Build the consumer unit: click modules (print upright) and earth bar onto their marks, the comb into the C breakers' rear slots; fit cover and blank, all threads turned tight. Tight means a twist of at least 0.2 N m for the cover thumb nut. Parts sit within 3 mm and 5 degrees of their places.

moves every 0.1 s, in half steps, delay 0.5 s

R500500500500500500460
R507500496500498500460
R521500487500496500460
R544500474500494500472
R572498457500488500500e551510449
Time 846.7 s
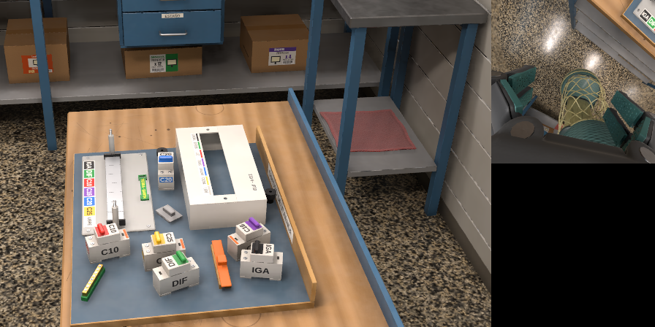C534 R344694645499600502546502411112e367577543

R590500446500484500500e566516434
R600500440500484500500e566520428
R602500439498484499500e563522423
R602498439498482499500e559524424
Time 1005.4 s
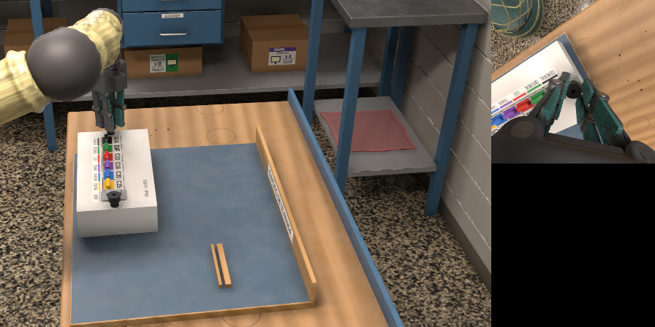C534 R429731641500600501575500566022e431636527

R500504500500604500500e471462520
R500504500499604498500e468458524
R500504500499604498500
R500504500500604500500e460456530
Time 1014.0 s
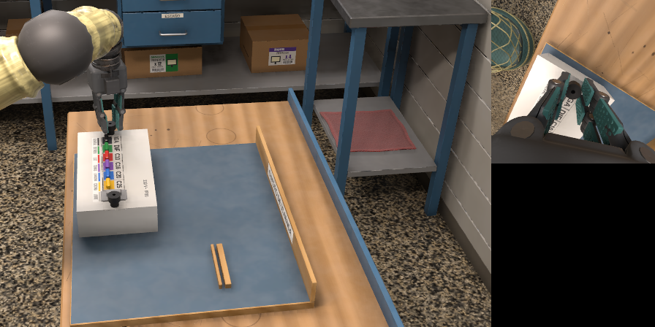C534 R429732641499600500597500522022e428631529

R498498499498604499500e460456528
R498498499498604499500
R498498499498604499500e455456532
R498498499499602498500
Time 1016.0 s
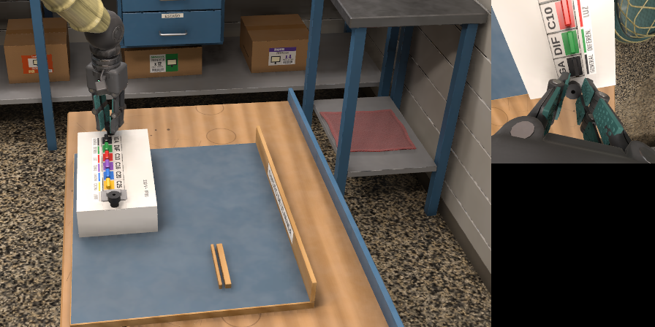C534 R429732641499600501408499540022e377595566

R498498499498452499500
R498498499498426499500e546506464
R500500500498406499500
R502500499500398500500
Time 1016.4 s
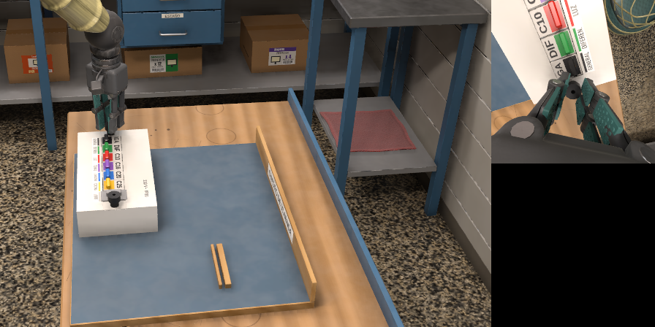C534 R429732641500600501410499544022e375594568

R500500500499396502500e568524448
R500500500499396502500
R502502501499398502500e565530451
R500500500500398500500
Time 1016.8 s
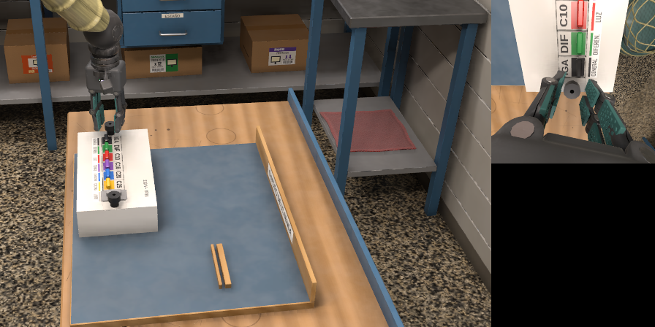C534 R428732641500600500400500493035e384596561

R498500501500398500500e558536455
R498500501499396502500
R500500500499398502500
R500500500499398502500e551542463
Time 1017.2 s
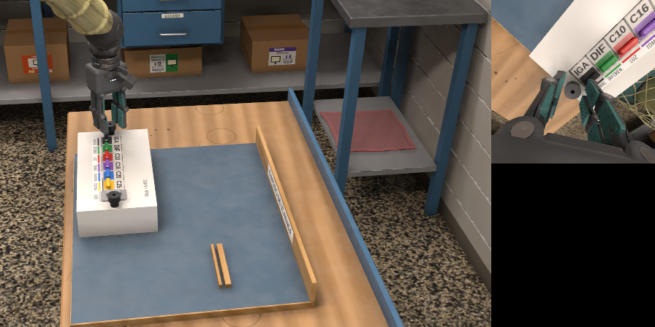C534 R429732641500600500435500424035e398601550

R498500501499396502500
R500502500499398502500e545546468
R500500500500398500500
R500500500500398500500e537544474
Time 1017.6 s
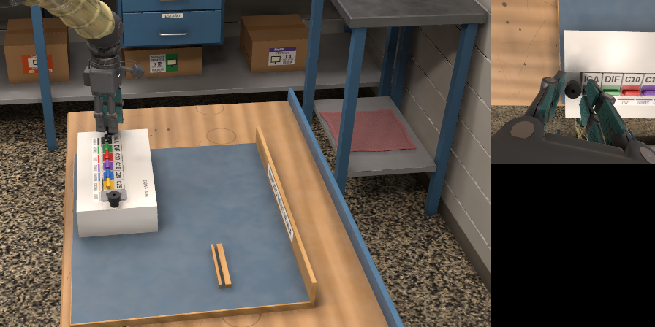C534 R429732641500600500508500400035e410609542

R498500501499396502500
R499502502499398502500e532544478
R500500500500398500500
R498500499500398500500e527542481
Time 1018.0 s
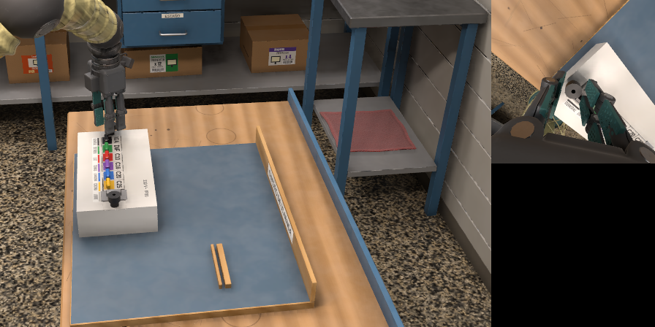C534 R429732641500600500576500435035e419619535

R498498501499396502500
R500502500499396502500e523540486
R500502500500398500500
R500500500500398500500e520538489
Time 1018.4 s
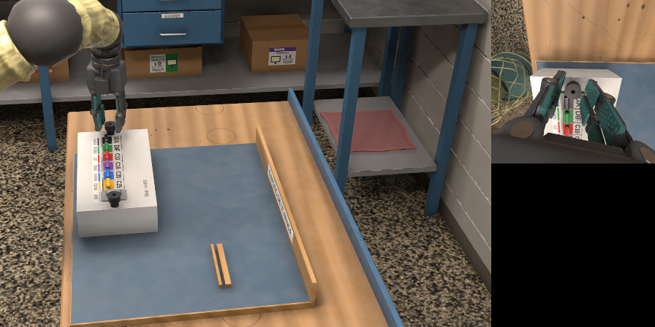C534 R429732641500600500598500518035e426628530

R498498501499396502500
R500500500499396502500e515534492
R500502500500396500500e515534492
R500500500500398500500
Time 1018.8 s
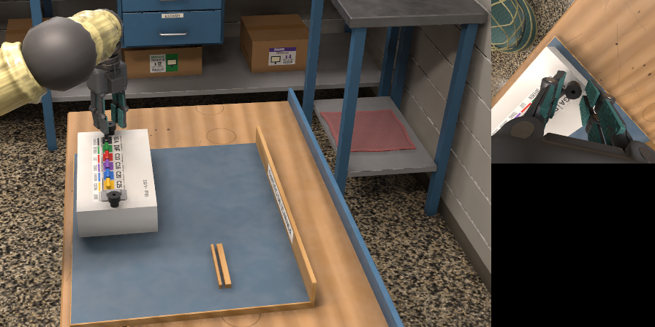C534 R429732641500600500556500583035e431637527

R499500502500398500500e512530495
R498500501500398500500
R498502499499396502500e512532495
R500498500499396502500
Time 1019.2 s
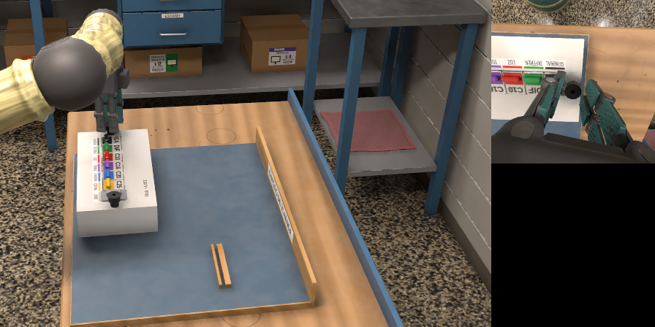C534 R429732641500600500480500598035e435645525

R500500500500400500500e509528497
R499500502500418500500
R498502499500444500500
R499498502500470500500
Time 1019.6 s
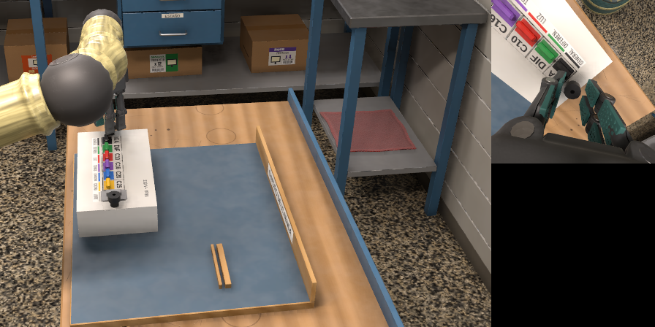C534 R428732641500600500422500563035e438651523

hold
hold
hold
R498500499500522500478e500502500
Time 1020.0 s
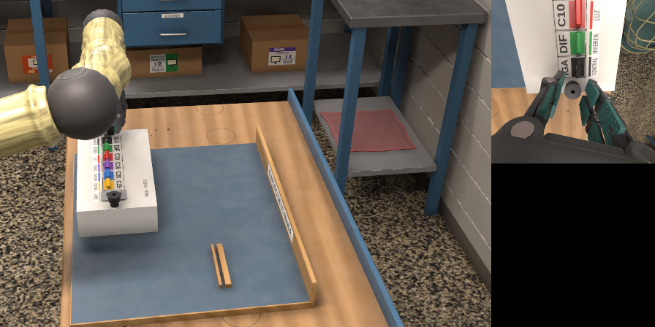C534 R429732641500600500400500507035e439655523

R498500499500546500500
R500500500500572500500e495484503
R498500501500592500500e493478504
R498500501501602498500e493478504
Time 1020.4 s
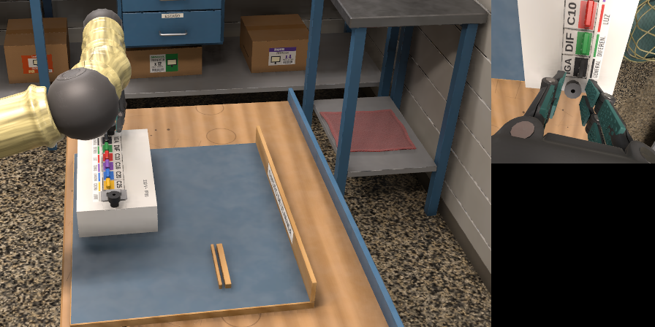C534 R429732641500600500400500505035e439655523

R498500499501602498500
R498500499500604500500e489470507
R498500501500604500500
R498500501500602500500e487470509
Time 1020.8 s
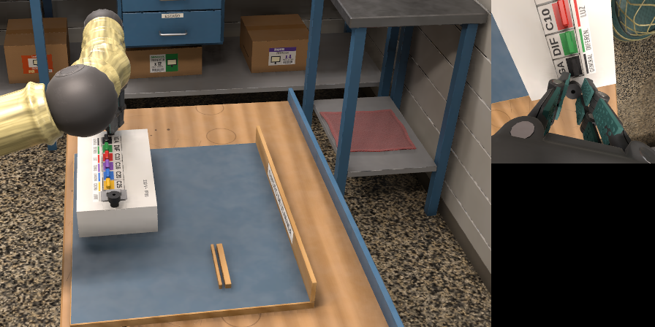C534 R429732641500600500420500560022e438652523

R498500501500602500500e487474509
R498500501501604498500e485468508
R498500501501604498500
R498500501500604500500e484466512
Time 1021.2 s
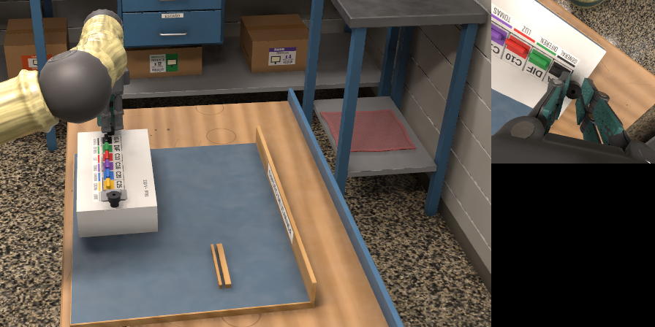C534 R429732641500600500477500597022e436645524

R498500501500602500500
R498500499500602500500e479464513
R498500499498604499500e479466514
R498500499498604499500
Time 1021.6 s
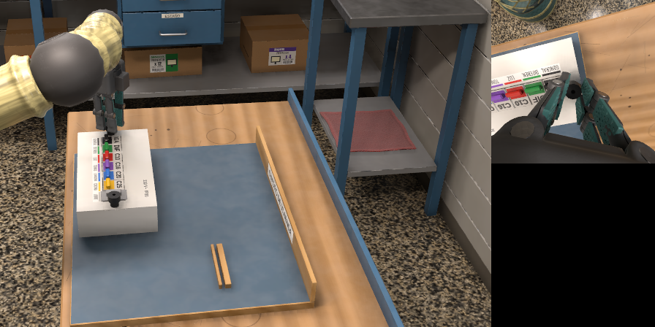C534 R429732641500600500553500585022e432638526

R498500501501602498500e473458519
R498500501499604498500
R500500500498604499500e468458522
R498500499499602498500
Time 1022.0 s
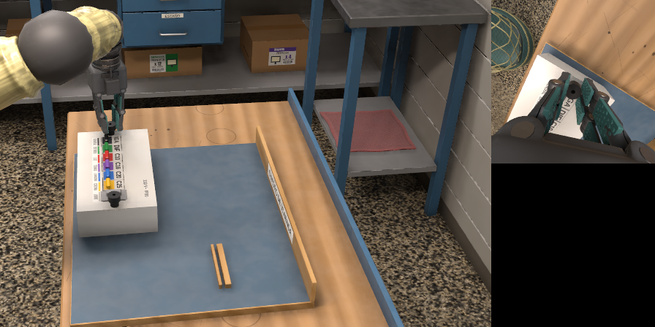C534 R429732641500600500599500513022e428631529

R500500500499604498500e463456526
R498500499498604499500
R500500500498604499500e455456532
R498500499499602498500
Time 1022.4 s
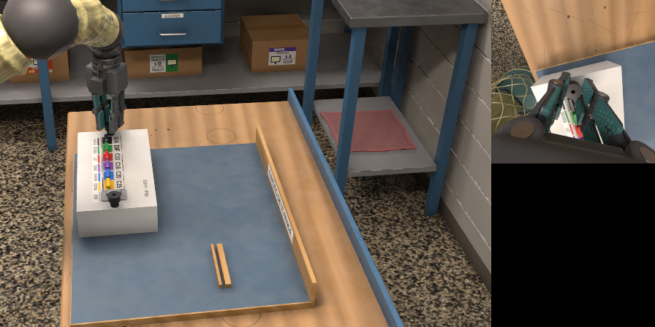C534 R429732641499600500585501447022e422622533

R498500499499602498500e449458537
R498500499499604498500
R500500500498604499500e443462543
R498500499498604499500
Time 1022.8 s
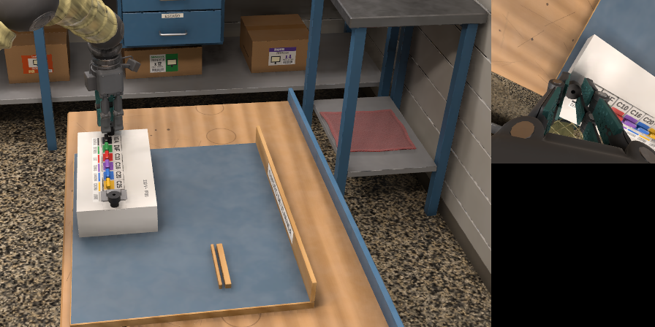C534 R429732641499600501521501402022e413612539

R498500499498602499500e440468547
R498500499498604499500
R498498499498602499500e436476552
R498498499496602499500e436480552
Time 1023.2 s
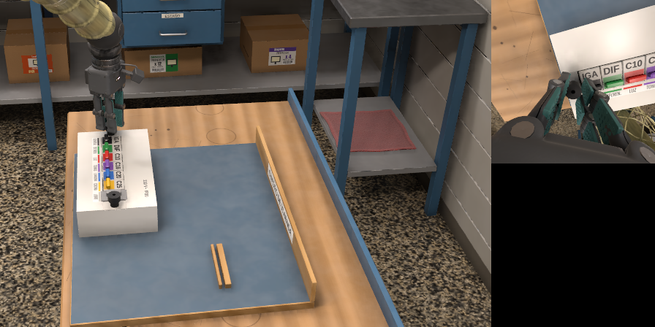C534 R429732641499600501446500416022e402604547

R498498499496600499500
R498498499499582498500
R498498499499558498500e439492548
R499498498498530499500
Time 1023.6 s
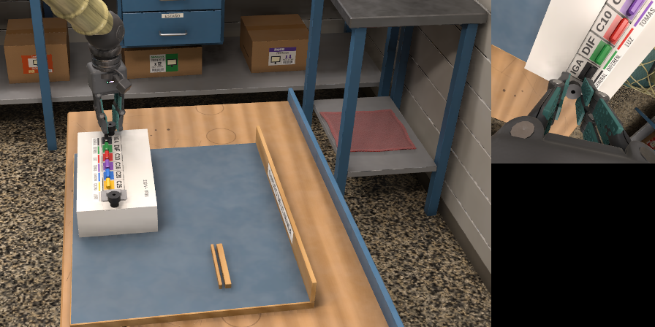C534 R429732641499600501402500479022e389597557

R498498499498512499500
R500500500500498500500
hold
hold
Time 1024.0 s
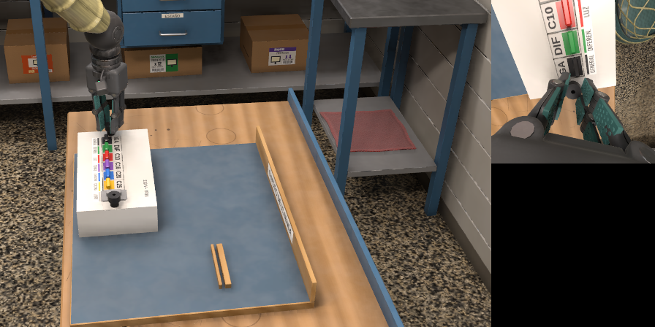C534 R429732641500600501408500538022e376595568

hold
hold
R500500500500498500514
hold
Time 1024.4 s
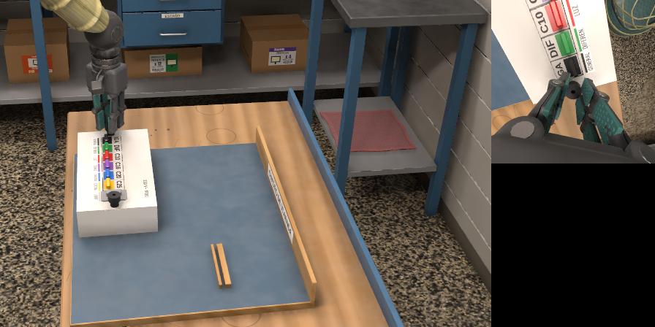C534 R429732641500600500409500542022e375595569

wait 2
R498496499
R498488499
R500474500500500500540
R500450500500500500540
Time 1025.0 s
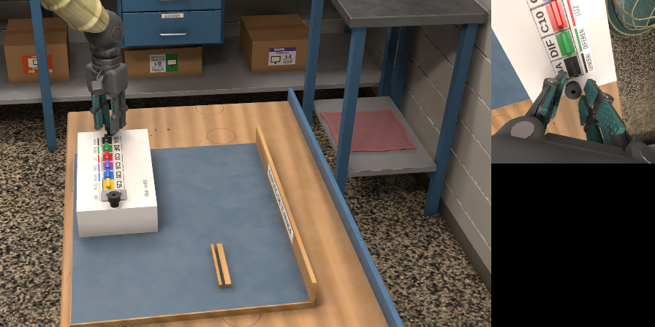C534 R429732641500600500409500541036e375595569

R500430500500500500540e483472472
R498422499500500500534e483470468
R500422500
R502436501
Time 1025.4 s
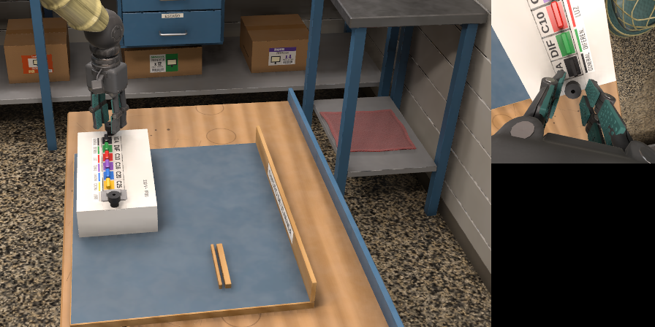C534 R428730641500600500409500541036e374593568

R499450502
R499466502
R500478500
R500490500
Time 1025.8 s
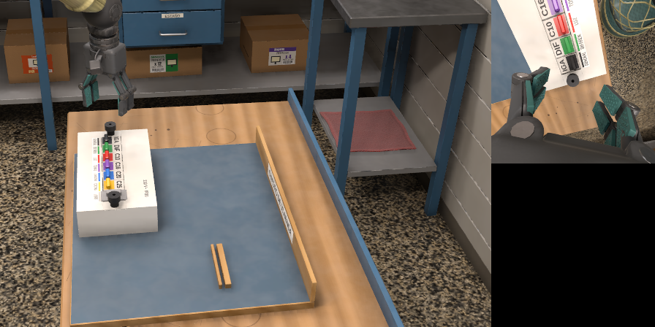C534 R428715641500600501409500541091e369587562

hold
hold
hold
hold
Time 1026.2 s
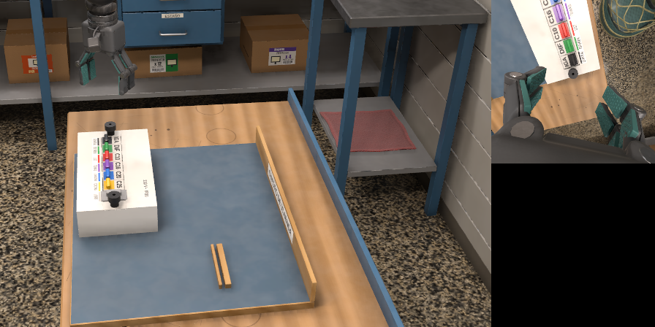C534 R428705641500600500409500541090e366584559

hold
hold
hold
hold
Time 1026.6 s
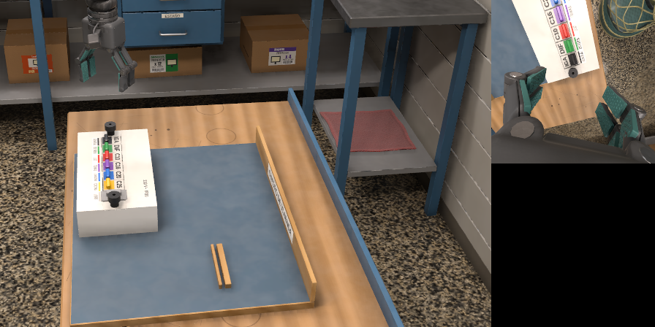C534 R429704641500600500409500541090e366584559

hold
hold
hold
hold
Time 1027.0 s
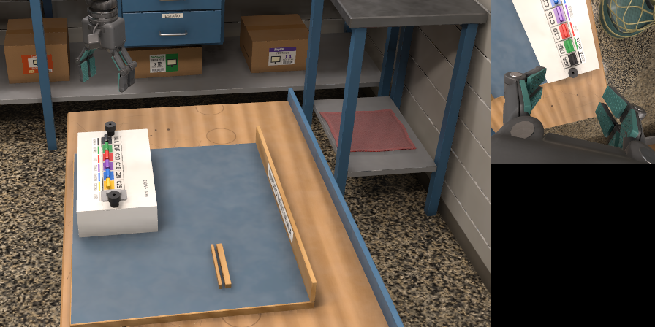C534 R429705641500600500409500541090e366584559

hold
hold
hold
hold
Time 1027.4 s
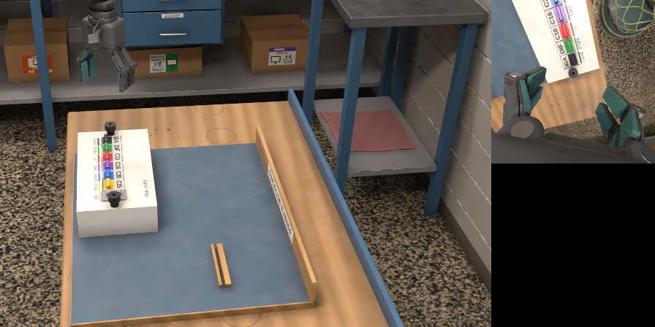C534 R429705641500600500409500541090e366584559

done
